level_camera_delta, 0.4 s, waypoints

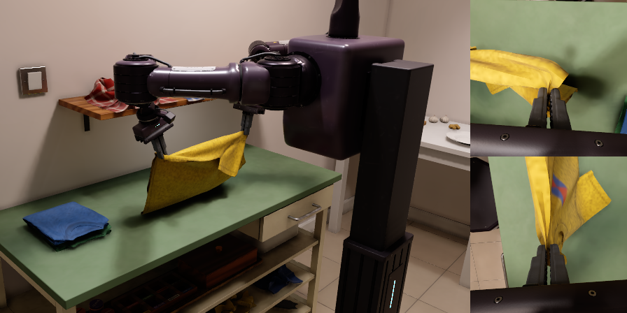R 55 476 1643, -12 99 -12, -73 -1 68, 4. L -202 476 1365, 23 94 25, -64 34 -69, 4. Base. Camera 1492, 1 33 94, 100 -4 0

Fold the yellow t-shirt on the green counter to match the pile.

R534455470497500503497 L532454469503501496499 B500500500
